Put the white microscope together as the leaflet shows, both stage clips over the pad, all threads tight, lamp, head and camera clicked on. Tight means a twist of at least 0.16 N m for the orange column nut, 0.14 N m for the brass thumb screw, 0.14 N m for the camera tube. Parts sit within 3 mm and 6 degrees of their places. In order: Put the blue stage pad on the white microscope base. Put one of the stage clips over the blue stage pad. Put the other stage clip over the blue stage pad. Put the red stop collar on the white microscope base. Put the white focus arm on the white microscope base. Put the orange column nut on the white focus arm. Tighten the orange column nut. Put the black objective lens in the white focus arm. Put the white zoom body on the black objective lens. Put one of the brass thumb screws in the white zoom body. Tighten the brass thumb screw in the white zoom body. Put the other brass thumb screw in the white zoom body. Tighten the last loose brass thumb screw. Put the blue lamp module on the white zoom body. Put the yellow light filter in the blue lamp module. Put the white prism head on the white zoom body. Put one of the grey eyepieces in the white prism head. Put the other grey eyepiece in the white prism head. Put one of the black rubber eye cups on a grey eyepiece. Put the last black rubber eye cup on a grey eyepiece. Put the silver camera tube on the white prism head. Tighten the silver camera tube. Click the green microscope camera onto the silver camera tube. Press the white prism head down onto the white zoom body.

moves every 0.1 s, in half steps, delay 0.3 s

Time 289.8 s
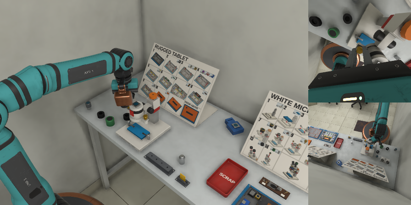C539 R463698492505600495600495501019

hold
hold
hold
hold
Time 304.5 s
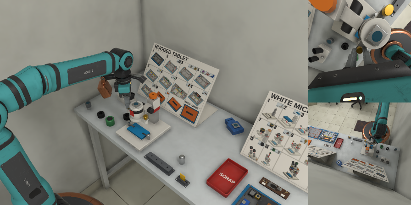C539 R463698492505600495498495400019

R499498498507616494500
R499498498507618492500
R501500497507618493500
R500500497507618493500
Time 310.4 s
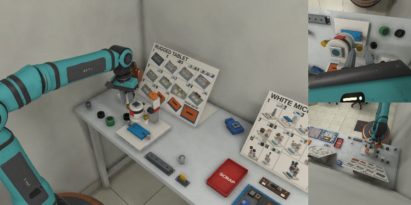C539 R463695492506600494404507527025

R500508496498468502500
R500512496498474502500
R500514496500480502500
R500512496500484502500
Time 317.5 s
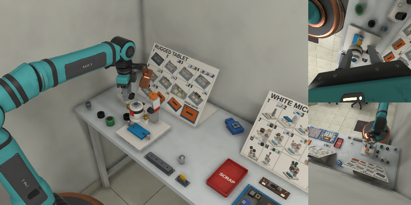C539 R464684491500600500515500599046

R554490460500438500500
R555490463500436500500
R553490463500434498500
R553488465501434498500
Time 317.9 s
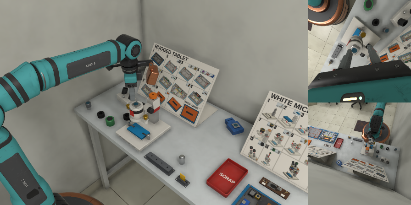C539 R472680486500600500483500599046

R554492466500434500500
R552498472500436500500
R553506476500436500500
R555510478500434500500
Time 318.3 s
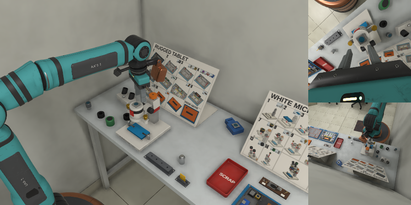C539 R481679480500600500448500585046

R557514480499434499500
R557516481499434498500
R555516482502436499500
R556516481502436499500
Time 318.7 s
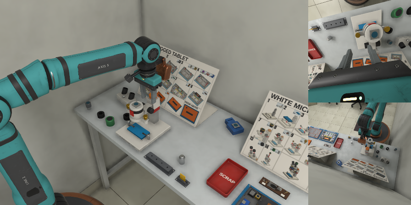C539 R490680477500600500420500560046

R557518480500436500500
R556518480500434500500
R555516480500434500500
R554516481500434500500
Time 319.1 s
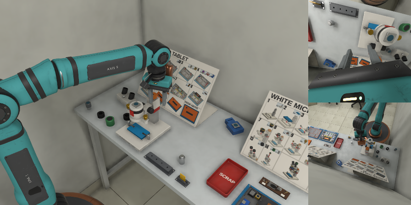C539 R498682475500600500405500531046

R555516480500434498500
R555516482500434498500
R556518481500436500500
R555516481500436500500
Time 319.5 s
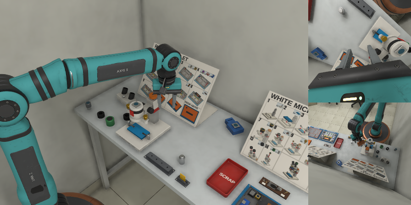C539 R509685471500600500401500488046

R556518482500436500500
R557518483500434500500
R558518486498434499500
R560520489498434499500
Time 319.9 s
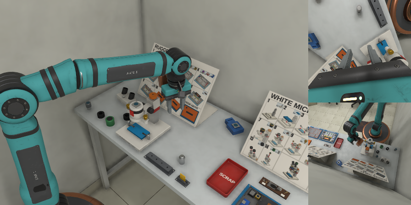C539 R517688469500600500410500457046

R565524494501436499500
R572532502500436500500
R582542513500436500500
R594550526500436500500
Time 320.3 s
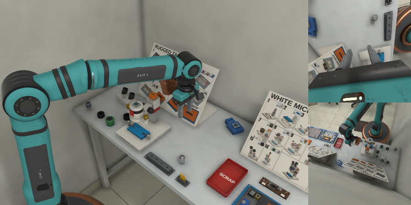C539 R528691467500600500436500423046

R600558535500436500500
R605562543499438498500
R606564545499442498500
R608562545502448498500
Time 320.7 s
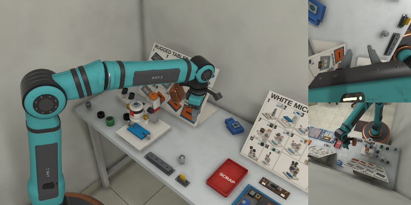C539 R539697469500600500464500407046

R611556543502458500500
R609548537502468500500
R579532525
R543516512500492498500
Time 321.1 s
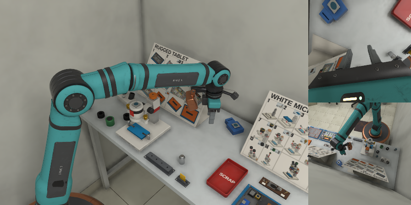C539 R557708477500600500498500400046

hold
hold
hold
R500502498
